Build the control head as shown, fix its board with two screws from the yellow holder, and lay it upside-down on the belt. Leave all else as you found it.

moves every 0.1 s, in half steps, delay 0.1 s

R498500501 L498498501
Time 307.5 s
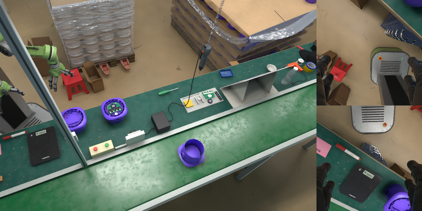C556 R316781438500600500550500586126t518426647i518574647m482574647r482426647e243744435 L369803494500600500449500414126t518574647i518426647m482426647r482574647e298757519

R502510492499500503500 L505498485500506500500
R509528480501498509500 L515496460500516500500
R516542469502496511500 L520496454500532500500
R520548461502494511500 L517498463500548500500
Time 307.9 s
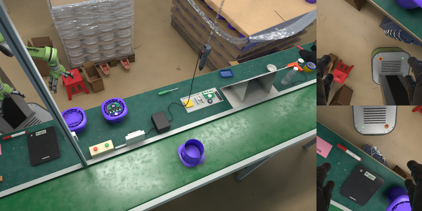C556 R317786434495600500549502587126t518426647i518574647m482574647r482426647e247745435 L371802487500600500438500421126t518574647i518426647m482426647r482574647e303756517

R519548452502494511500 L511500472500558500500
R519546448504494510500 L508500476499562498500
R517542442504494507500 L507500477497562499500
R514538436503494505500e517506494 L508500479498560501500e519514488
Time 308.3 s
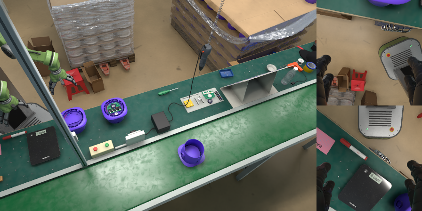C556 R322797422487599503545503589126t518426647i518574647m482574647r482426647e255748433 L374802482500600500410500457126t518574647i518426647m482426647r482574647e306758515

R511532431503494501500e526508486 L509500477500562500500e513508491
R509526428503494498500 L509500477500562500500
R505520426504494495500 L508498476500560500500
R502518425503494493500 L508500476500560500500
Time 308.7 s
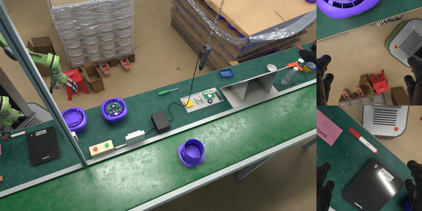C556 R324803409486599506541501591126t518426647i518574647m482574647r482426647e260749430 L376803477500600500400500496126t518574647i518426647m482426647r482574647e309759513

R499516425502494492500 L509500477500562500500
R497512424501494490500 L509500477499562498500
R492508424498494489500 L508500479497562499500
R488504425497494488500 L507500477498560501500
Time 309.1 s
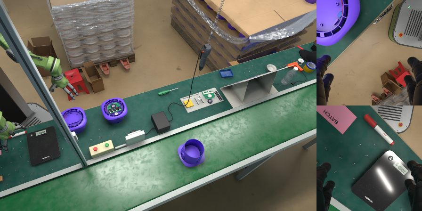C556 R324806390492599507536496593126t518426647i518574647m482574647r482426647e263751425 L378803471500600500412500547126t518574647i518426647m482426647r482574647e314760509

R483502425494494487500 L507500477500560500500
R479500426493494485500 L509500477500562500500
R477496427491496487500 L509500477500562500500
R474494429491496487500 L509500477500562500500
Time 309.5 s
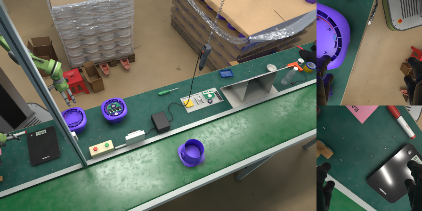C556 R320807373502600503532496595126t518426647i518574647m482574647r482426647e261753422 L380803466499600500443500582126t518574647i518426647m482426647r482574647e318761506

R469492429490496488500 L510500475499560498500
R466490432487496487500 L512500471499560498500
R462488434485496488500e483498496 L512500471500562500500
R458486439486496490500 L512500471500562500500
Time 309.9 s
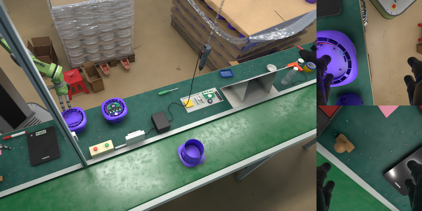C556 R313805358512599496528501596126t518426647i518574647m482574647r482426647e258753420 L383804460500600500486500599126t518574647i518426647m482426647r482574647e322761502

R455484441484496489500 L514500470499560498500
R453482442482496490500 L513500468499560498500
R451480446483498492500 L511500469500562500500
R449478447481498493500 L512500471498562501500
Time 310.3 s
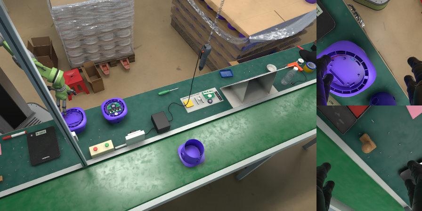C556 R303801345519597485526510596126t518426647i518574647m482574647r482426647e254754420 L386804452500600501532499595126t518574647i518426647m482426647r482574647e326760497

R447480451481498493500 L512500471498562501500
R449478457481498496500 L511500469499562498500
R450478463482498497500 L511500469499560498500
R455480470485500498500 L513500473499556498500
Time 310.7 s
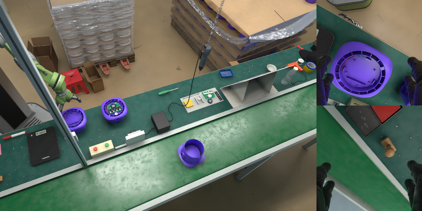C556 R292796334523593472524522594126t518426647i518574647m482574647r482426647e251755422 L389805445500600500571500570126t518574647i518426647m482426647r482574647e330759492

R459482474487500499500 L513504473499550498500
R464482478487500499500 L512508471500544500500
R468484483488500500500 L511514469500530500500
R473488487490500499500 L512520471499514498500
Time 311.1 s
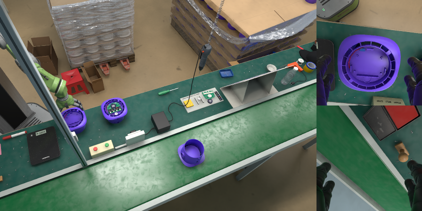C556 R284793329524590464524530592126t518426647i518574647m482574647r482426647e249755423 L392807438499600501590500544126t518574647i518426647m482426647r482574647e334757487

R483492492493500500500 L509518480
R492496498
hold
hold
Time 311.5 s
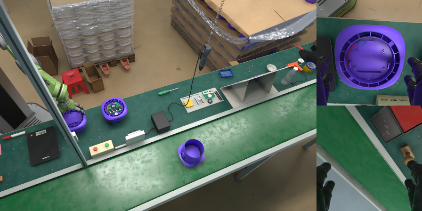C556 R282792327524589461524533591126t518426647i518574647m482574647r482426647e249756424 L393809435500600501591500542126t518574647i518426647m482426647r482574647e335756486

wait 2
R499498503
L498498504
hold
R498496504
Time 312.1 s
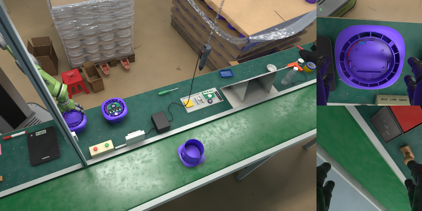C556 R282792327524589461524533591126t518426647i518574647m482574647r482426647e249756424 L393809436500600500591500542126t518574647i518426647m482426647r482574647e335757486

hold
R499498503
hold
Lt500505497i500495497m500495497r500505497
Lt500515491i500485492m500485492r500515492
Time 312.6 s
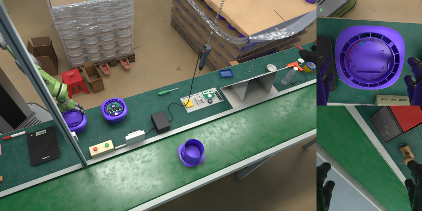C556 R282792328524589461524533591126t518426647i518574647m482574647r482426647e249756424 L393809436500600500591500542126t518575646i518425646m482425646r482575646e335757486

Lt500522485i500476486m500476486r500524486
Lt500523483i500476484m500476484r500524484
hold
Lt500506494
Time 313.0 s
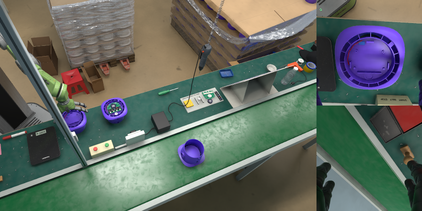C556 R282792328524589461524533591126t518426647i518574647m482574647r482426647e249756424 L393809436500600500591500542126t518600628i518400631m482400631r482600631e335757486

hold
hold
L502524499498502501500
L503546498
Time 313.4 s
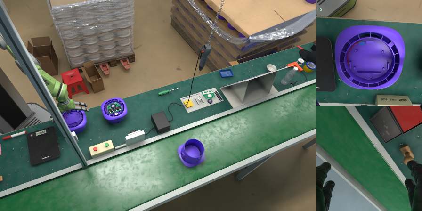C556 R282792328524589461524533591126t518426647i518574647m482574647r482426647e249756424 L393811436500600500591500542126t518601627i518398629m482398629r482602629e335757486

L502552499500502500500
L501546502
L499538503
L498526501
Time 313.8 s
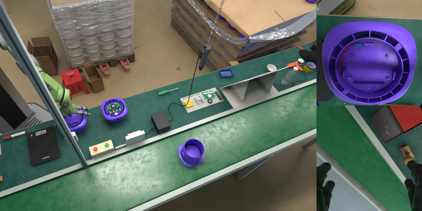C556 R282792328524589461524533591126t518426647i518574647m482574647r482426647e249756424 L394821435499600501591501541126t518601627i518398629m482398629r482602629e336757486

L498514501
hold
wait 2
Lt500495505i500506504m500506504r500494504
hold
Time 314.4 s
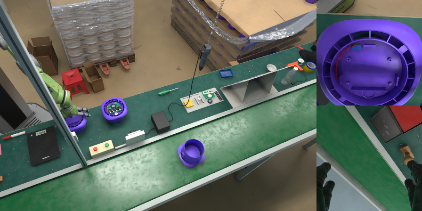C556 R282792328524589461524533591126t518426647i518574647m482574647r482426647e249756424 L394824435500600500591500541126t518601627i518398629m482398629r482602629e336758486

Li500506504m500506504r500494504
Lt500494504i500505503m500505503r500495503
Lt500492506i500505503m500505503r500495503
Li500505502m500505502r500495502
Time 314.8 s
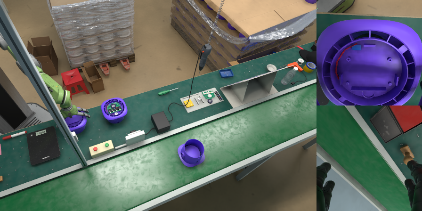C556 R282792328524589461524533591126t518426647i518574647m482574647r482426647e249756424 L394823435500600500591500541126t518594633i518405634m482405634r482595634e335758486

Lt500495504i500504503m500504503r500496503
Lt500495503i500504503m500504503r500496503
Lt500495503i500504503m500504503r500496503
Lt500496503i500506504m500506504r500494504
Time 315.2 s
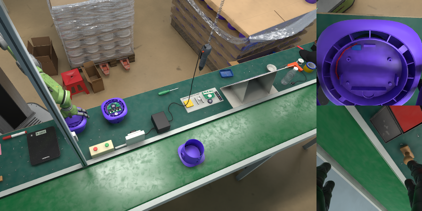C556 R282792328524589461524533591126t518426647i518574647m482574647r482426647e249756424 L394823435500600500591500541126t518587638i518410636m482410636r482590636e335758486

Lt500502499i500501501m500506504r500494504
Lt500500499i500502501m500502501r500498501
Lt500486506i500522509m500521509r500479508
Lt500471510i500545513m500545512r500455512
Lt500460510i500562509m500562509r500438509
Lm500561509
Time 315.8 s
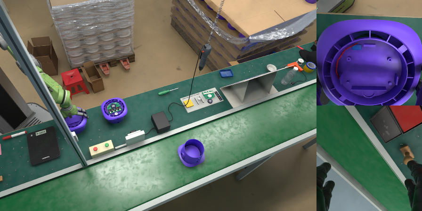C556 R282792328524589461524533591126t518426647i518574647m482574647r482426647e249756424 L394823435500600500591500541126t519583640i518416639m482416639r482584639e336758486

Li500560509
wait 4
L494478506
L489450509
L487420509
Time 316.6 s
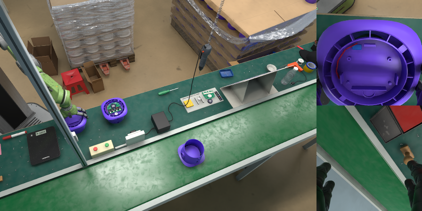C556 R282792327524589461524533591126t518426647i518574647m482574647r482426647e249756424 L393820436500600500591500541126t519583640i518416639m482416639r482584639e334758487

L481402512
L470398517
L460404523
L441428533
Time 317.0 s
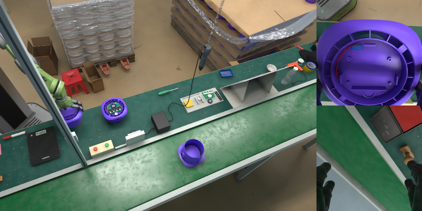C556 R282792328524589461524533591126t518426647i518574647m482574647r482426647e249756424 L388801439501600500591500541126t519583640i518416639m482416639r482584639e331757489

L421456543
L409478551
L406488553
L405494551
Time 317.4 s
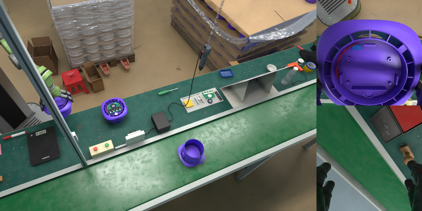C556 R282792328524589461524533591126t518426647i518574647m482574647r482426647e249756424 L371792448501600499591499541126t519583640i518416639m482416639r482584639e316757500

L406496550
L416496547
L426496540
L436498534
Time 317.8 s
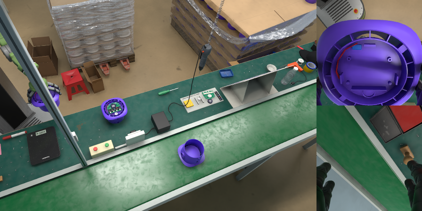C556 R282792328524589461524533591126t518426647i518574647m482574647r482426647e249756424 L352791459501600500591499541126t519583640i518416639m482416639r482584639e302757514

L451498527
L473498517i500558509r500440508
L490498506
hold
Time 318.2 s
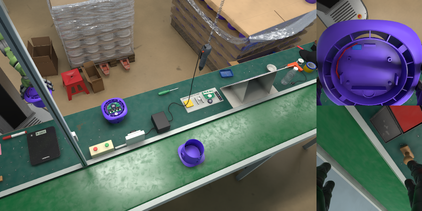C556 R282792328524589461524533591126t518426647i518574647m482574647r482426647e249756424 L343791463500600500591500541126t519583640i518416639m482416639r482584639e297756519

Le490454514
hold
hold
hold
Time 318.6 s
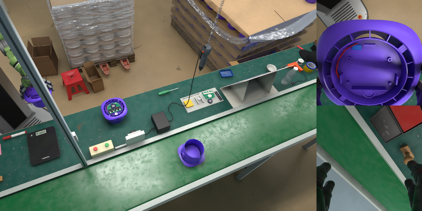C556 R282792328524589461524533591126t518426647i518574647m482574647r482426647e249756424 L343791463500600500591500541126t519583640i518416639m482416639r482584639e297756519

B501505493
B504513482
L500498504 B506522468
B509530457
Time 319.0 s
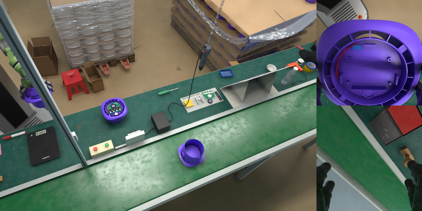C556 R277792329522589460529533590126t518426647i518574647m482574647r482426647e249756428 L345791461500600500593500536126t519583640i518416639m482416639r482584639e303756520

B512538446
B514544438
B515548431
B516550427
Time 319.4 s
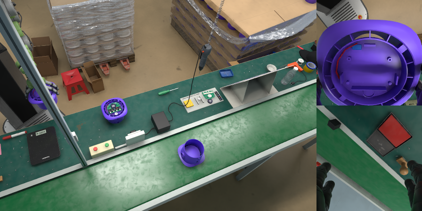C556 R263791341514589457545533583126t518426647i518574647m482574647r482426647e253756442 L354791459500600500598500519126t519583640i518416639m482416639r482584639e323756523

B517551424
B518551425
B517550428
B515546433
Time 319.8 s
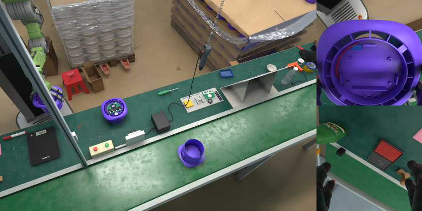C556 R248791357504589454562533571126t518426647i518574647m482574647r482426647e261756458 L363791451500600500600500496126t519583640i518416639m482416639r482584639e347756521

B513541440
B511535450
Lt499463509m500560508r500439508 B508527461
B505518474
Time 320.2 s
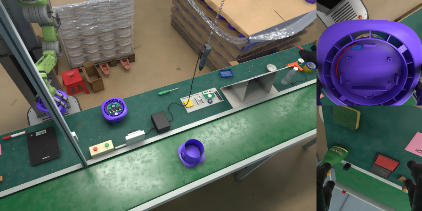C556 R241791370497589454573533560126t518426647i518574647m482574647r482426647e269756468 L370791445499600500598501480126t519583640i518416639m482416639r482584639e364756516

B502509487
B500503496
B500504500
B500508501
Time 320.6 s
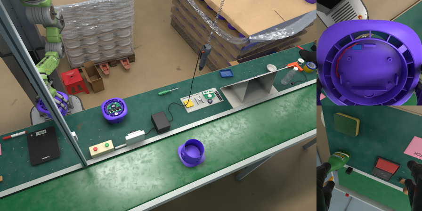C556 R240792372496589454574533558126t518426647i518574647m482574647r482426647e271756469 L370791444500600500598500478126t518583640i518416639m482416639r482584639e367756516

B499512500
B499516500
B500520500
B500524500
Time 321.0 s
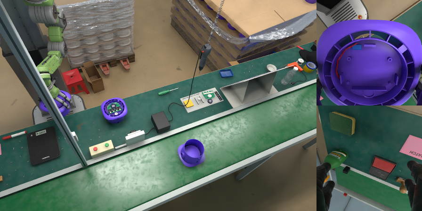C556 R246792375496589454574533558126t518426647i518574647m482574647r482426647e277756472 L376791447500600500598500478126t518583640i518416639m482416639r482584639e373756519

B499528500
B499531500
B499535500
B499538500
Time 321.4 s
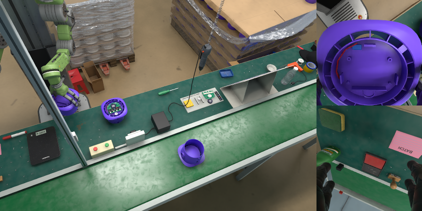C556 R258792380496589455574533558126t518426647i518574647m482574647r482426647e289756477 L388791452500600500598500478126t518583640i518416639m482416639r482584639e385756524

B498542500
B498545501
B498548501
B499551500
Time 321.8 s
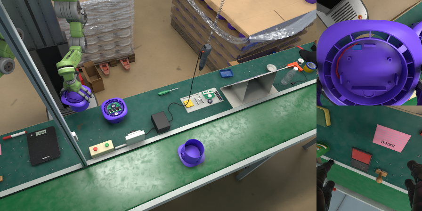C556 R276792388496589454574533559126t518426647i518574647m482574647r482426647e307756485 L406791460500600500598500478126t518583640i518416639m482416639r482584639e403756532

B499554500
B498556500
B498558500
B498561500
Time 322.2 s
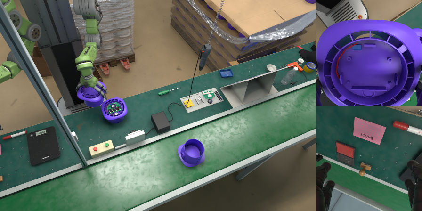C556 R298792398496589455574533558126t518426647i518574647m482574647r482426647e329756495 L428791470500600500598500478126t518583640i518416639m482416639r482584639e425756542

B498563500
B498565500
B498567500
B498568500
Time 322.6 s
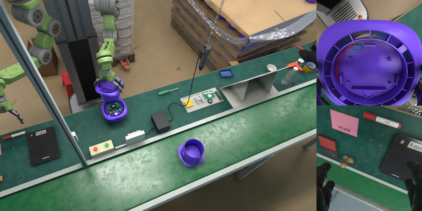C556 R324792410496589455574533558126t518426647i518574647m482574647r482426647e355756507 L454791482500600500598500478126t518583640i518416639m482416639r482584639e451756554

B498569501
B498570501
Lt500463509i500557509r500438508 B497570500
B497571500
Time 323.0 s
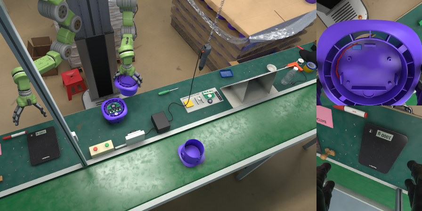C556 R352792422496589455574533559126t518426647i518574647m482574647r482426647e383756520 L482791495500600500598500478126t518583640i518416639m482416639r482584639e478756566

B498572500
B498572500
B498571500
B498571500
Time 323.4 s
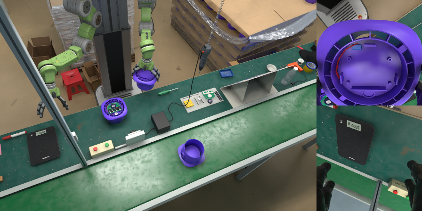C556 R381792435496589454574533559126t518426647i518574647m482574647r482426647e411756533 L511791508500600500598500478126t518583640i518416639m482416639r482584639e507756579

B498571500
B498570500
B498569501
B497568501
